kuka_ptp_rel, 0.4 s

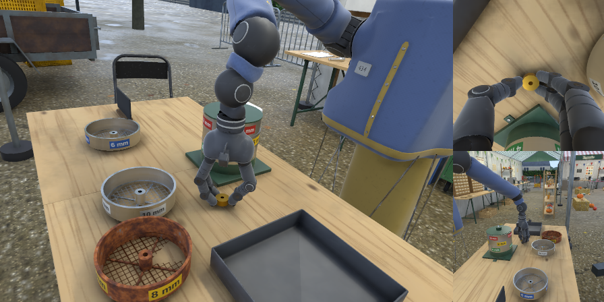R joints 116 2 -124 92 -56 25 -140, 756 133 25, -2 1 -100, 77 -63 -2, 22, tips 0 -21 175, 15 24 177, -15 24 177. Torso joints 509. Camera 1049 622 445, -45 -76 -46, -88 46 9

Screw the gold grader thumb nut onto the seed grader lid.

PTP_REL {A1 0.71, A2 0.15, A3 0.32, A4 0.09, A5 -0.35, A6 0.66, A7 -0.07}
GRIP(6.6)
SET_thumb({thumb_x 0.0, thumb_y 3.8, thumb_z -2.3})
SET_index({index_x 0.0, index_y -3.9, index_z -2.1})
SET_middle({middle_x 0.0, middle_y -3.8, middle_z -2.1})
